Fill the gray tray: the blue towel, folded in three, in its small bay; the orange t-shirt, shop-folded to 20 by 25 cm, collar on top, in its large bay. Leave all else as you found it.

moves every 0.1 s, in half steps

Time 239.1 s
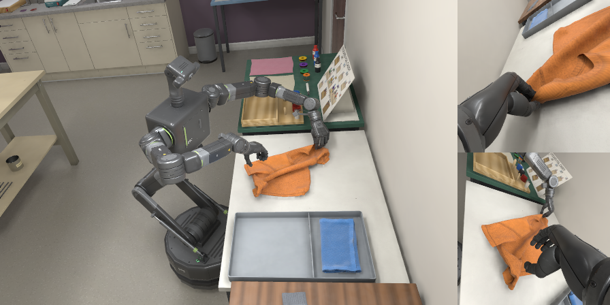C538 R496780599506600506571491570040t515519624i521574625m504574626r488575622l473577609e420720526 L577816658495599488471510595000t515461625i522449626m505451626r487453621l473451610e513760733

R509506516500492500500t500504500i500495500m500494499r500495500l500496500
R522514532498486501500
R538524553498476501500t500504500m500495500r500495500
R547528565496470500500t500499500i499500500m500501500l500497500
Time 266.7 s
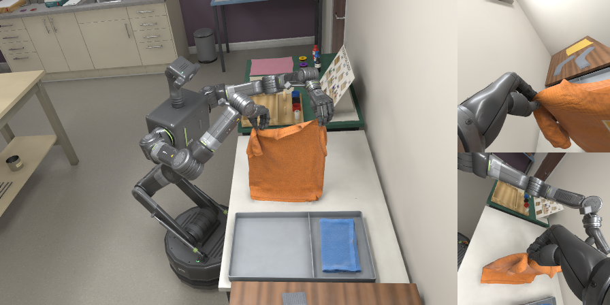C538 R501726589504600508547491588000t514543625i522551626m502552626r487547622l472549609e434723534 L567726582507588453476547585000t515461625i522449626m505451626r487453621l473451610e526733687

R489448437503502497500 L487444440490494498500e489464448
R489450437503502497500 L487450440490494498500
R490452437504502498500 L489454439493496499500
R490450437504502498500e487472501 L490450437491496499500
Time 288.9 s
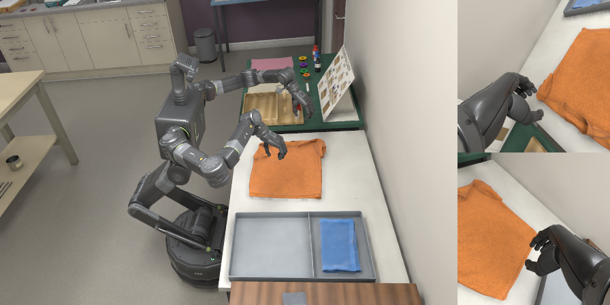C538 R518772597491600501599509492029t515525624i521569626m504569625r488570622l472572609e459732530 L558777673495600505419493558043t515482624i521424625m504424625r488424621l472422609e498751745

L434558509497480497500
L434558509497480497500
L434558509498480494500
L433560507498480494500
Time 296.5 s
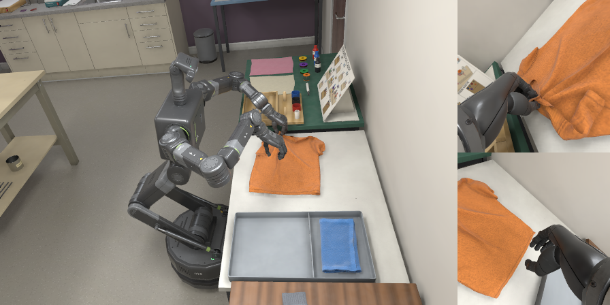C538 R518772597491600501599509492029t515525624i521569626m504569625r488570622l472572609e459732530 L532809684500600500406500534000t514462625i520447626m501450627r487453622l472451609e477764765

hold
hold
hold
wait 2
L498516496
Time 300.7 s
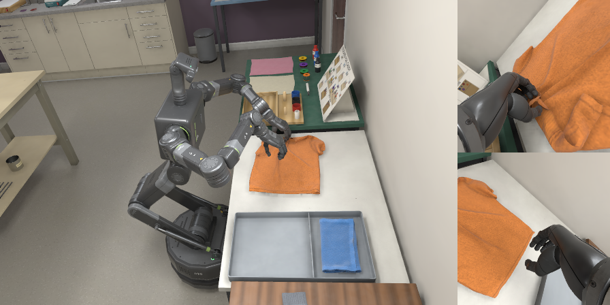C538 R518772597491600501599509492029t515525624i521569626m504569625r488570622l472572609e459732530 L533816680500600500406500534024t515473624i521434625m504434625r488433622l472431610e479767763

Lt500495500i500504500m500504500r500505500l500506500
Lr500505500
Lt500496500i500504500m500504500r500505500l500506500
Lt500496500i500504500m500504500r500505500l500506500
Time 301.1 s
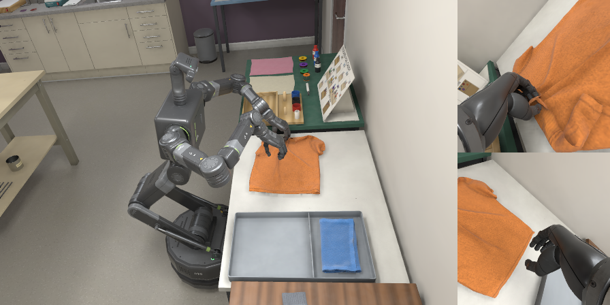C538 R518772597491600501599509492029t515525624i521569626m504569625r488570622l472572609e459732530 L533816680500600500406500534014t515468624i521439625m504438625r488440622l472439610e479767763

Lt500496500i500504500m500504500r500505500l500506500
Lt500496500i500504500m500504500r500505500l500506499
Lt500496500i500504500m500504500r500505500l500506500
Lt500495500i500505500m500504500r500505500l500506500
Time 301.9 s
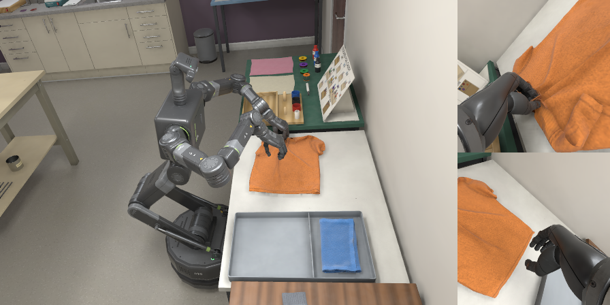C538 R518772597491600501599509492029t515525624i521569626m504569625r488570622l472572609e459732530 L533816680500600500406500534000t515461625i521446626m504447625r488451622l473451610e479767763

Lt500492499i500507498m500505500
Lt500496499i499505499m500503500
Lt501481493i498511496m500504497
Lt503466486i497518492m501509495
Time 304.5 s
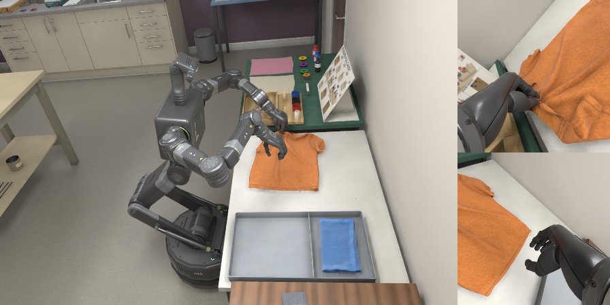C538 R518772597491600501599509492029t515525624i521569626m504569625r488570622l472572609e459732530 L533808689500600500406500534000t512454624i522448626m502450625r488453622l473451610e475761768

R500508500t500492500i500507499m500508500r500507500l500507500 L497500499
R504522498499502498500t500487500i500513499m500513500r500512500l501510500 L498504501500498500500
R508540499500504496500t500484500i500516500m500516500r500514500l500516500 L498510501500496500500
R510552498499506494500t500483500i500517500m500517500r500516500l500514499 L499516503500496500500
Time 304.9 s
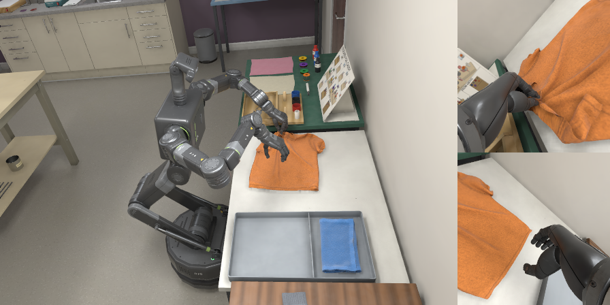C538 R519775597492600500599508491049t515515624i521579625m504579625r488579622l473580609e460734530 L533808689500600500406500533000t512454624i522448626m502450625r488453622l473451610e474762768

R512560497499508494500t500482500i500517500m500517500r500518500l500513497 L499518503500496500500
R513564499499506492500t500482499i500514500m500517500r500519500l500513494 L499518503500494500500
R513562499499506492500t500486499i500510500m500513500r500512500l500511495 L498518501500494500500
R513562499499506494500m500508500r500508499e506528504 L498518501500494500500
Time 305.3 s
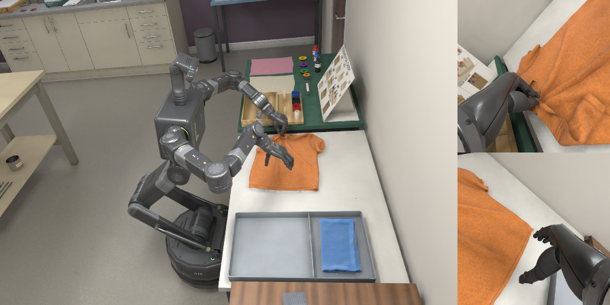C538 R522789597497600500599503486096t515490623i521602625m504603626r487604622l472600605e461741530 L533813689500600500405500530000t512454624i522448626m502450625r488453622l473451610e474763768

R510552498499506494500i500504499l499504498 L498516501
R508540499500504496500 L498510501
R504522498l500501499 L498506501500498500500
R500510500499502498500
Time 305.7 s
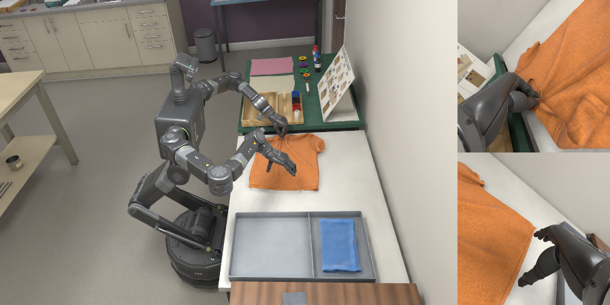C538 R524798597499600500599501483096t515488623i521604625m504606626r487607621l472604603e461745531 L533815689500600500404500528000t512454624i522448626m502450625r488453622l473451610e474764768

hold
hold
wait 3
R498496501
hold
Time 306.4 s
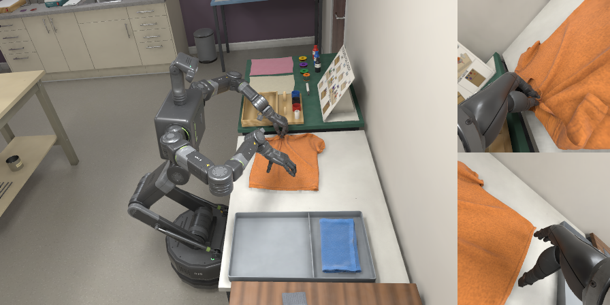C538 R524798597500600500598500483096t515487623i521604625m504606626r487607621l473601604e462745531 L533816690500600500404500527000t512454624i522448626m502450625r488453622l473451610e474765768

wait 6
Lt507466482i497522489m502509495r500499500l499499500
Lt504488496i499503499m501493502r498484504l496488502
L497496499t502530504i500469503m499466504r498462505l495462500
Lt503553500i500449498m499452501r498447500l500455496
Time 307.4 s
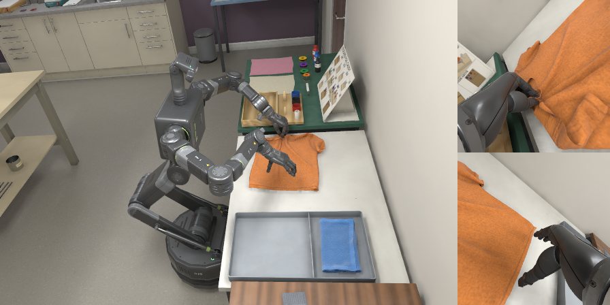C538 R524798597500600500598500483096t515487623i521604625m504606626r487607621l473601604e462745531 L533816690500600500404500527001t513456625i522441628m502439628r486436626l468436612e474765768

Lt503553499i499453496m502458498r501462497l502465493
Lt501535495i499473495m503478497r503481496
Lm503488497r502491497l502490495
Lt500506498r501494498l502493496
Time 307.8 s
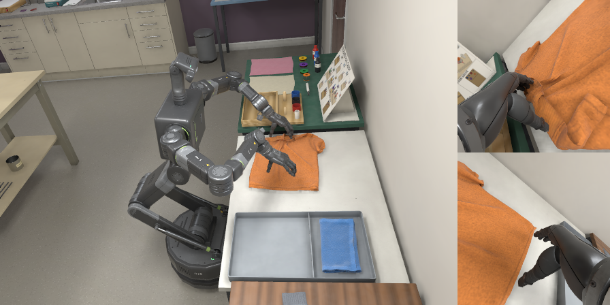C538 R524798597500600500598500483096t515487623i521604625m504606626r487607621l473601604e462745531 L533815689500600500404500527096t515510624i521394624m504398626r488397623l470400605e474765767

Lm500496499
Li500501500
hold
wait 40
L500494500
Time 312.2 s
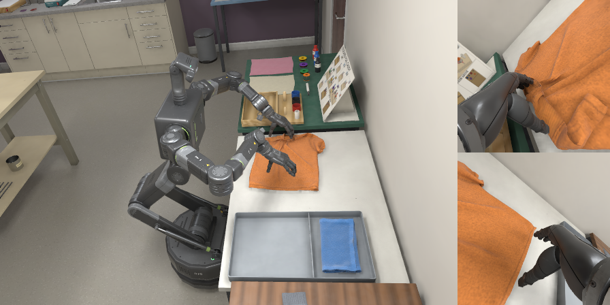C538 R524798597500600500598500483096t515487623i521604625m504606626r487607621l473601604e462745531 L533815689500600500404500527096t515512623i521395624m504394625r488393622l472396602e474765767

L500492500
L499490498
L497490499
L497486497
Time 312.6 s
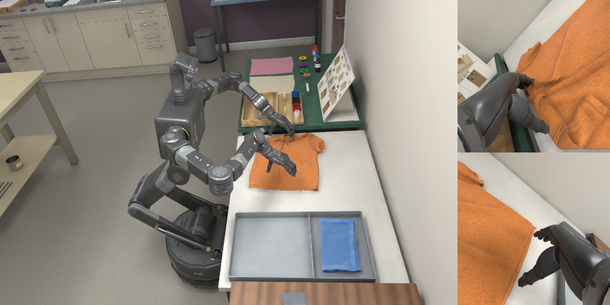C538 R524798597500600500598500483096t515487623i521604625m504606626r487607621l473601604e462745531 L533814689500600500404500527096t515512623i521395624m504394625r488393622l472396602e474764767

L498482496
R500500500 L502478495496498500500
R502504499 L505474491491494499500
R504514498 L512470486487490501500
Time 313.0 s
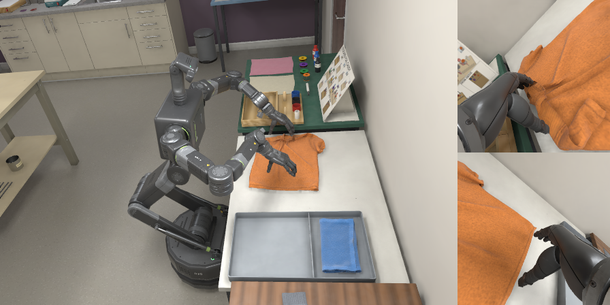C538 R525798597500600500598500483096t515487623i521604625m504606626r487607621l473601604e462745531 L534811688500600497403501526096t515512623i521395624m504394625r488393622l472396602e475763767

R506524499 L519466479486490502500
R508532499501500497500 L528462473486488502500
R509532501 L528462473487490501500e525494483
R506522499 L516474480492494501500
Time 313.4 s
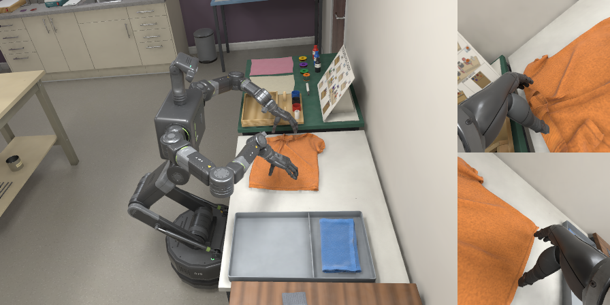C538 R526803597501600500599499483096t515488623i521604625m504606626r487607621l473601604e462749532 L538805684499599489402501519096t515512623i521395624m504394625r488393622l472396602e479763764

hold
R497498499
hold
hold
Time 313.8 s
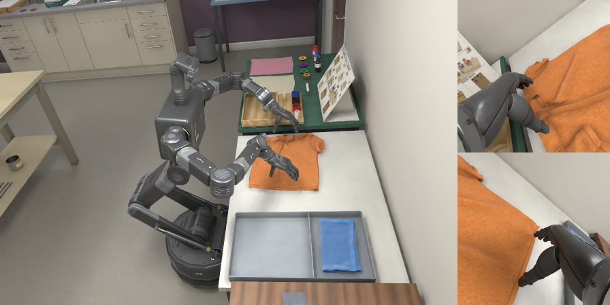C538 R527805597501600500598499483096t515488623i521604625m504606626r487607621l473601604e463749532 L539803682499599486402501518096t515512623i521395624m504394625r488393622l472396602e479763764

L500498500
hold
hold
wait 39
R497506499 L497508499500498500500
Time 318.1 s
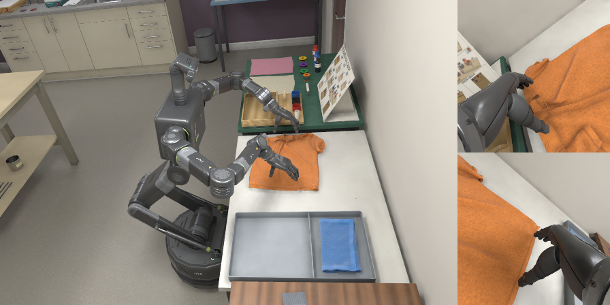C538 R527805597501600500598499483096t515488623i521604625m504606626r487607621l473601604e463749532 L540803682499599486402501518096t515512623i521395624m504394625r488393622l472396602e479763764

R499514498 L497518499500496500500
R499528498e501508502 L497534499500492500500
R497534499 L500542500499490498500
R497538499 L498548501500490500500
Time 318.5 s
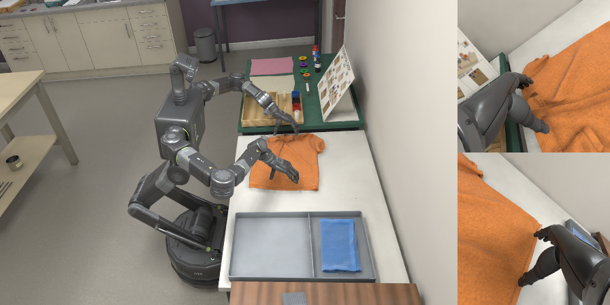C538 R527810597501600500598499483096t515488623i521604625m504606626r487607621l473601604e463751532 L540809682500599486401502513096t515512623i521395624m504394625r488393622l472396602e479765763

R497538499 L498548501500490500500
R499530498 L498540501500492500500
R497524497 L498530501500494500500
R497512499 L499514498
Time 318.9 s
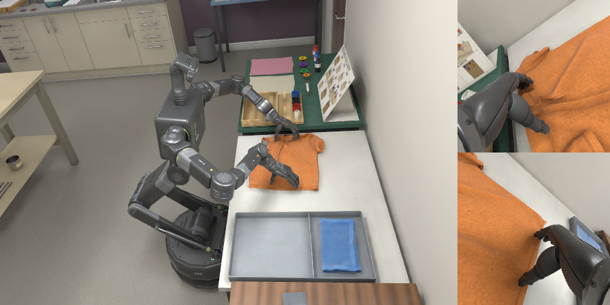C538 R527817596501600500598499483096t515488623i521604625m504606626r487607621l473601604e462755533 L540817683500599486400501508096t515512623i521395624m504394625r488393622l472396602e478769762

hold
hold
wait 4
R497502499
R497506499
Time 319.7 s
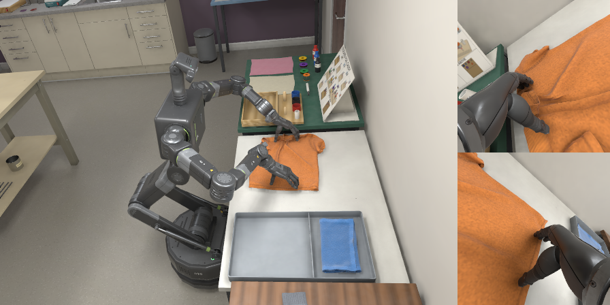C538 R527818596501600500598499483096t515488623i521604625m504606626r487607621l473601604e462755533 L540818682500599486400501507096t515512623i521395624m504394625r488393622l472396602e479770762

R499512498
R500512500 L498498501
R498512501
R498510501
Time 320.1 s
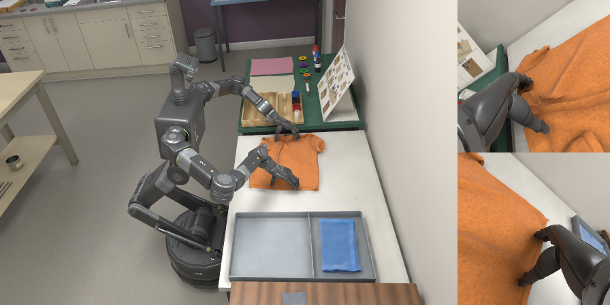C538 R527820596502600500598498483096t515487623i521604625m504606625r487607621l473601604e462757533 L540818683500599486400501507096t515512623i521395624m504394625r488393622l472396602e478769762

R497512499
R497510499
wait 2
Rt501502500
Rt502502501
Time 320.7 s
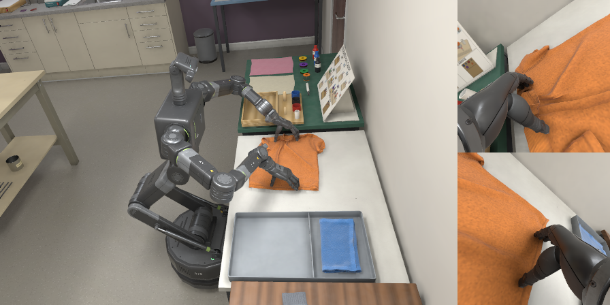C538 R527820597502600500598498483096t514487622i521604625m504607625r487607621l473601604e462757533 L540818683500599486400501507096t515512623i521395624m504394625r488393622l472396602e479770762

hold
Rt502503501 L499500498
L499502498
L499504498
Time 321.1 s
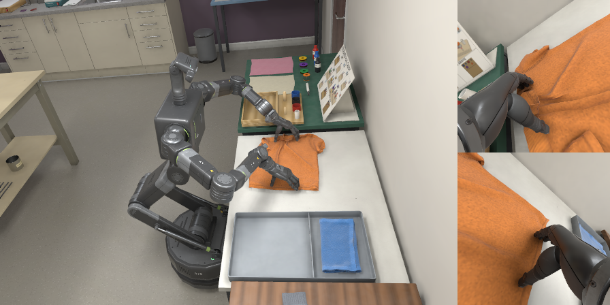C538 R527820597502600500598498483096t515487622i521604625m504607625r487607621l473601604e462757533 L540818683500599486400501507096t515512623i521395624m504394625r488393622l472396602e479770762

Rt502503501m500499501 L499504498
L499506498
Rt502504501
L500504500
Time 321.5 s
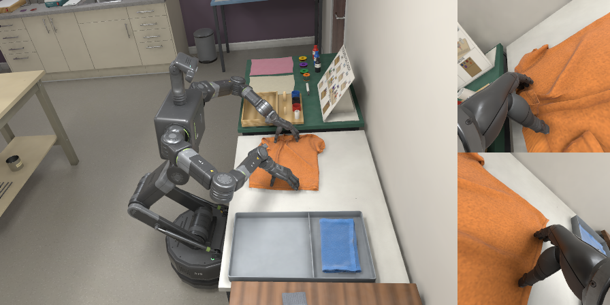C538 R527820597502600500599498483096t515487622i521604625m504607625r487607621l473601604e462757533 L540819682500599486400501507096t515512623i521395624m504394625r488393622l472396602e479770762

hold
Rt502505501
L498502501
Rm501498500
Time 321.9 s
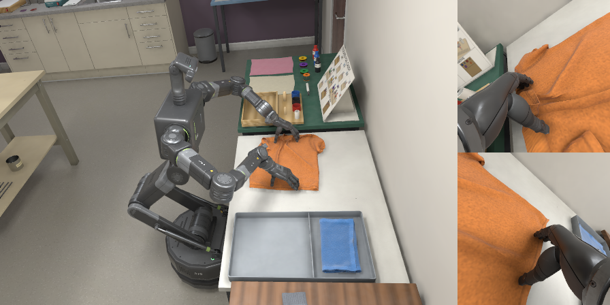C538 R527820597502600500599498483096t516490623i521604625m504607625r487607621l473601604e462757533 L540820683501599486400502507096t515512623i521395624m504393625r488393622l472396602e478770762

Rt502502500
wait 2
Rm500497501
Rt500502500i500502499
hold
Rt500502501i500503499 Lm500501500r499501500
Rt500502501
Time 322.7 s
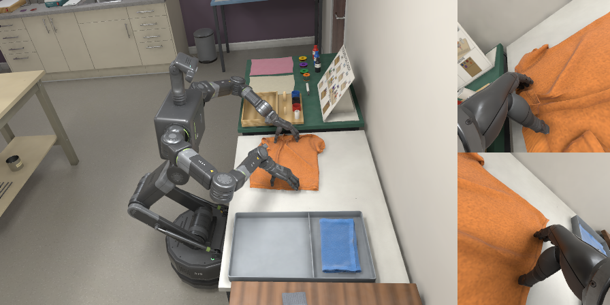C538 R527820597502600500598498483096t516490622i521604625m504607625r487607621l473601604e462757533 L540820683501599486400502507096t515512623i521395624m504393625r488393621l472396602e478770762

Ri500504498
Ri500501500 Lm499501501
Rm501497501
Rt500501500
Rt499501500
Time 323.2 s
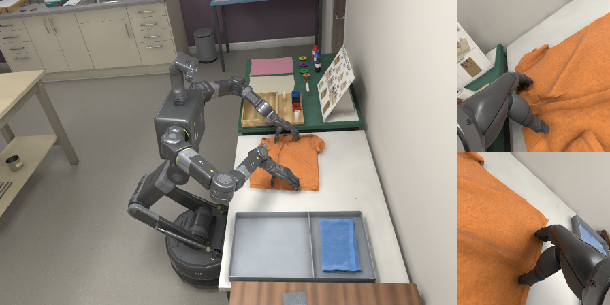C538 R527820597502600500598498483096t516490623i521606624m504606625r487607621l473602604e463757533 L540820682501599486400502507096t516512623i521395624m504394625r487393621l472396602e478770762

L499502498r500500501
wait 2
Rt499502500m501497501
hold
Rt499502501m501497502 Lr501500500
Rt499502501 Lr501500499
Lm500501500
hold
Rt499501500
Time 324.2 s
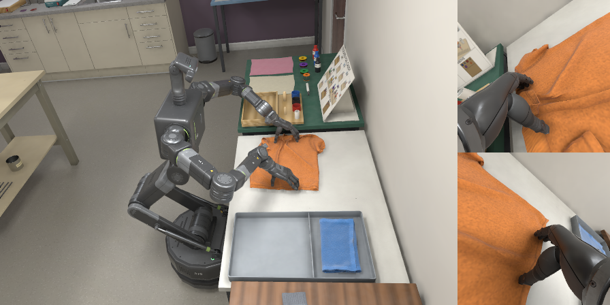C538 R527820597503600500598497483096t516491623i521606624m504606626r487607621l473602603e463757533 L540820682501599486400502507096t515512623i521395624m504394625r488393621l472396602e478770762

hold
Rm501498500
Lr499500500
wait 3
Lr500500501
Rt498501500
hold
Rm500498500
hold
hold
Rt499502500
Rm501497501 Lr500501499
Rt499502501
hold
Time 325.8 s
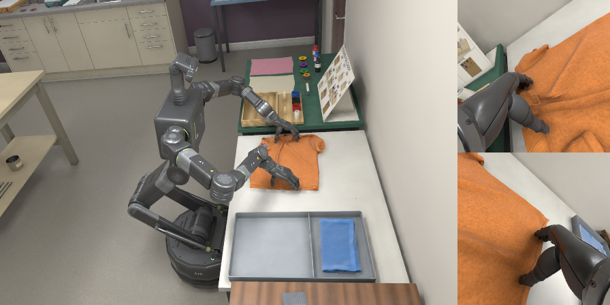C538 R527820597502600500598498483096t515491622i521606624m504607625r487607621l472603603e463757533 L540820682501599486400502507096t515512623i521395624m504394625r487393622l472396602e478770762

Ri500499500
hold
Rt499501500
Rm500498501 Lr500500501
R495510493t500501500
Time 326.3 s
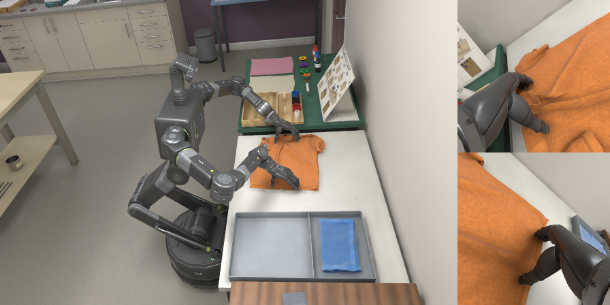C538 R527820597502600500598498483096t515491623i521605624m504606625r487607621l472603603e463757533 L540820682501599486400502507096t515512623i521395624m504394625r487393621l472396602e478770762

R493510488 Lm500500501
R493510483
R493510479m500498501
R492510477
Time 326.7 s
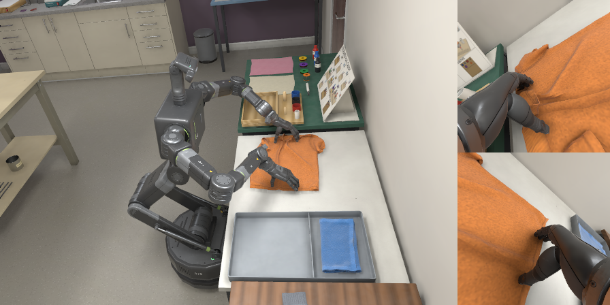C538 R527820595502600500599498483096t516491623i521605624m505606625r487607621l472603603e461757532 L540820682501599486400502507096t515512623i521395624m504394626r488393622l472396602e478770762

R492510477t498501500
R493510479m499497501
R494510476m498497501 Lm499500500
R494510476
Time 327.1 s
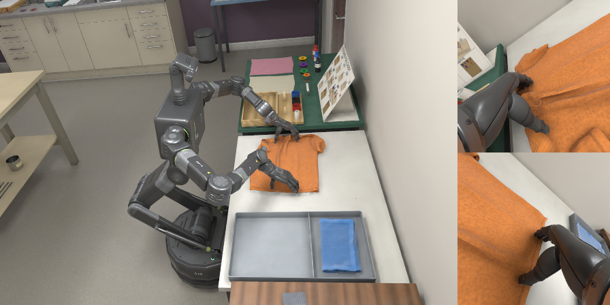C538 R526820591502600500599498483096t516491623i521605624m505606625r487607621l472603603e458756530 L540820682501599486400502507096t516512623i521395624m504394626r488393622l472396602e478770762

R492510477
R492510477
R492510475m498497501 Lr500500499
R492510475m497497501 Lm500501499
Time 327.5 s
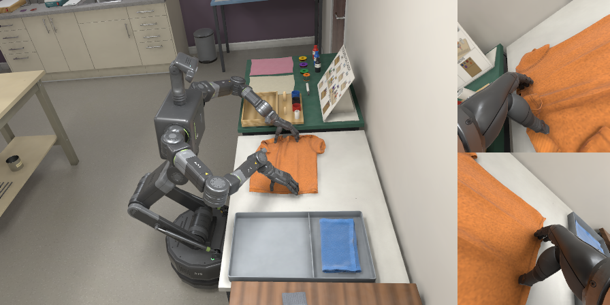C538 R526820588502600500599498483096t516491623i521605624m505606625r487607621l472603603e456756528 L540820682501599486400502507096t516512623i521395624m504393626r488393622l472396602e478770762

R493510475t497502500
R493510475 L500500500m499501500
R492510477 L500500500
Lr499499501
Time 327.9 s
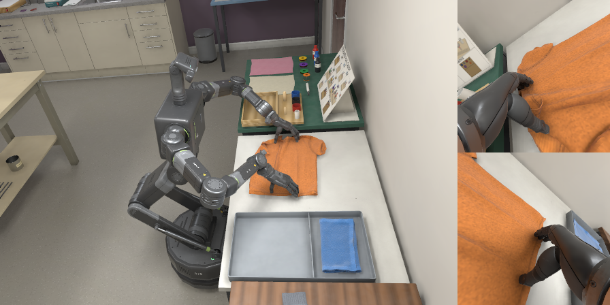C538 R525820585503600500599497484096t516492623i521605624m505606626r487607621l472603603e453756526 L540820682501599486400502508096t516512623i521395624m504394625r488393621l472396602e478770762

R495510489
Rm497498500
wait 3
Lr499500500
L498502501500498500500
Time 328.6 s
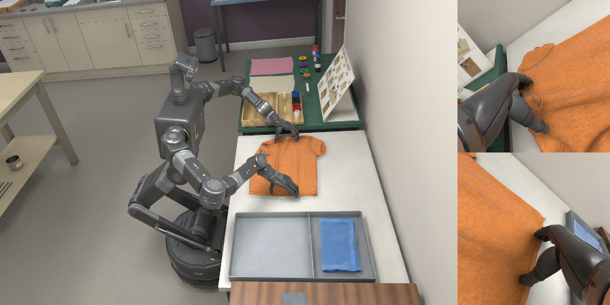C538 R525820584502600500599498484096t515492623i521605624m504606625r487607621l472603603e453756525 L540820682501599486400502508096t516512623i521395624m504394625r488393622l472396602e478770762

hold
hold
L500500500m498500501r500501499
Rm497498501
Lt499500500
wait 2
Lr500500501
Rt498501500m498498501
Lm499500500
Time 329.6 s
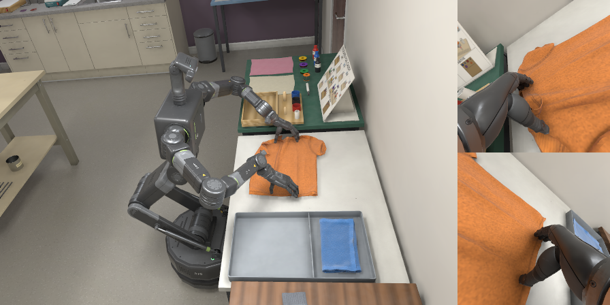C538 R525820584503600500599498484096t515492623i521605624m503606625r487607621l472603603e453756525 L540820682501599486400502507096t515512623i521395624m504394626r487393622l472396602e478771762

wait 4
Rt499500500m499499500
Lm499500499
hold
R497510493
hold
Rt498501501m498499501 L499502498
Lm499501501
L500500500
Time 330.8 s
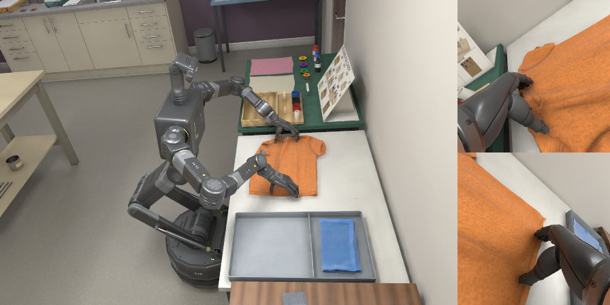C538 R525820584502600500599498483096t516492623i521605624m504606625r487607621l472603603e453756525 L540820682501599486400502507096t515512623i521395624m504393625r488393622l472396602e478771762

Lr499500500
L500502500
hold
hold
L497500499501500502500
hold
L500502500
L500502500
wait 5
Rm498500500 Lm500501501
hold
Lr500501500
hold
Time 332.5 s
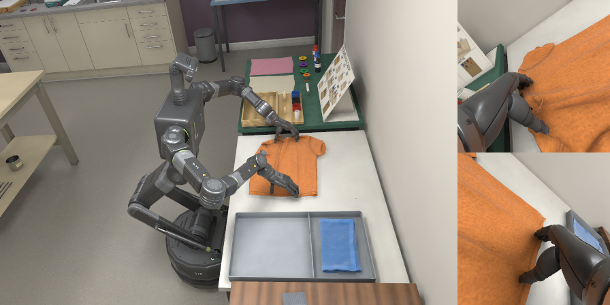C538 R525820584502600500599498483096t516492623i521605624m504606625r487607621l472603603e453756525 L540820682501599486400502507096t515512623i521395624m504394626r487393622l472396602e478771762

L499500498
hold
Lm499501500
L500502500
Lr500499500
hold
Lm499500500
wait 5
Lm498501500
hold
hold
hold
Rt499500499
hold
R496510491t499500500m499499501
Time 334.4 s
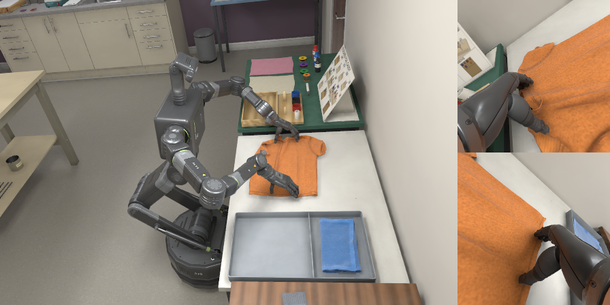C538 R525820584502600500599498483096t516492623i521605624m504607625r487607621l472603603e453756525 L540820682501599486400502507096t515512623i521395624m504394625r488393622l472396602e478771762

R495510487t499501501 Lm499500501
R494510481 Lr500501500
R492510477
R493510475t497501500
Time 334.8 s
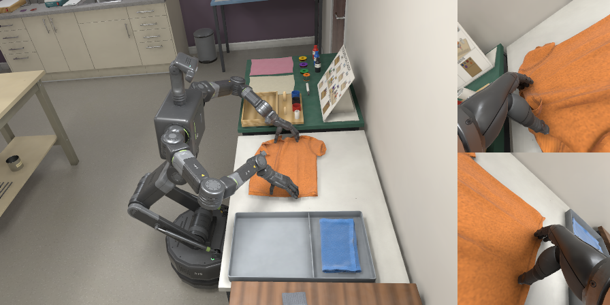C538 R525820582502600500599498484096t517491623i521605624m505607626r487607621l472603603e451755524 L540820682501599486400502507096t515512623i521395624m504394626r488393621l472396602e478771762

R493512475m497498500
R493510475t496501500
R493510473m497497500
R493510473t496502500 L498500501m498501500r500499500
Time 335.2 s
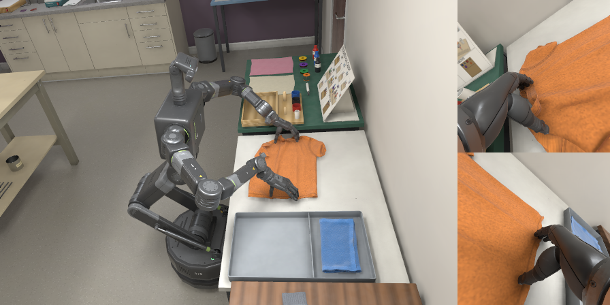C538 R524820580502600501599498484096t517491623i521605624m505607625r487607621l472603603e449755523 L540820682501599486400502507096t515512623i521395624m505393626r488394621l472396602e478771762

R493510473t496502500m497497501
R494508476t494502500m501501500 Lr499499500
R494508476 L500502500
R494510476t493502500
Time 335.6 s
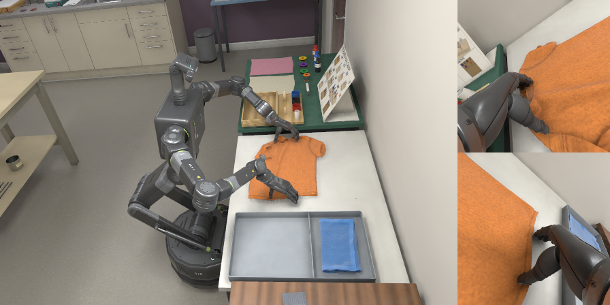C538 R523820575501600501598499483096t518491623i521605624m504606625r487607621l472603603e446755521 L540820682501599486400502507096t515512623i521395624m504393625r487393622l472396602e478771762

R493510475t492502500 L500500500
R493508475
R493510475t491502499
R493510475 Lm499501500
